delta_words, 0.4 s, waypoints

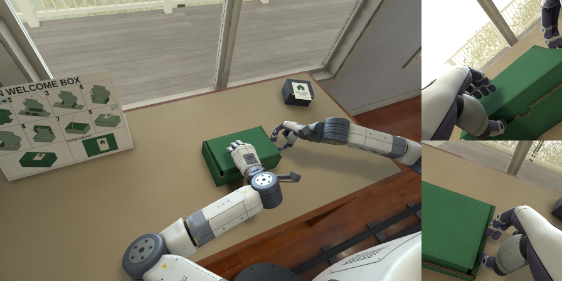R 311 683 504, -33 94 -11, -29 1 96, 32, tips 14 23 124, 23 70 126, 6 71 125, -10 40 66, -22 39 59. L 163 667 416, -9 91 39, 21 40 -89, 52, tips 15 -13 124, 21 -80 126, 4 -80 125, -13 -81 122, -27 -82 109. Base. Camera 775, 7 80 59, 100 -9 0

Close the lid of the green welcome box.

R left 2 down 14 near 1 tipaway 0 open 3t498496501i500500500r500500500l500500500 L left 4 up 12 away 7 tipaway 0t500499501i500500500m500500500r500501500l500501500 B500500500
